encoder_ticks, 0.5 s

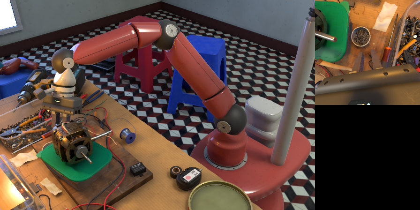R joints 74 40 69 81 -21 64 140, 587 -249 42, 37 21 -91, 49 -87 -1, 22. Torso joints 130. Camera 846 532 673, -53 -63 -57, -76 65 -2
2895,2502,2834,2964,1811,2781,3640,22,130

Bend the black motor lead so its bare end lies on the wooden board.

2916,2489,2870,2938,1817,2816,3647,27,131
